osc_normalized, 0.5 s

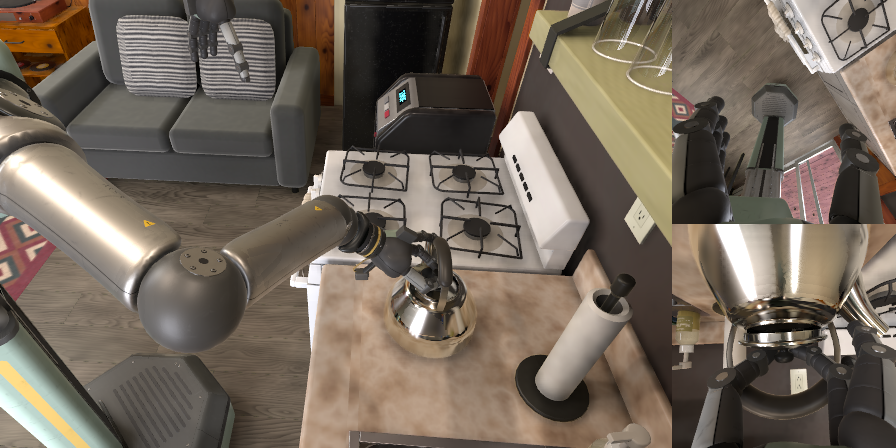R 565 -599 1004, 60 -56 -57, 67 74 -2, 13, tips 0 -17 144, 23 77 145, 0 14 145, -23 77 145. L 480 -77 1278, 0 0 -100, 0 -100 0, 126, tips 0 76 145, 23 -74 147, 0 -74 147, -23 -74 147. Camera 52 -863 1640, 50 53 -68, 73 -68 0

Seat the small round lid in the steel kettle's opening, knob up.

[0.039, -0.031, 0.015, 0.000, 0.000, 0.000, 0.99, 0.000, 0.000, 0.000, 0.000, 0.000, 0.000, 0.000, 0.000, 0.000, 0.000, 0.000, 0.000, -0.001, 0.003, 0.001, 0.000, 0.000, 0.000, -1.00, 0.000, 0.000, 0.000, 0.000, 0.000, 0.000, 0.000, 0.000, 0.000, 0.000, 0.000, 0.000]
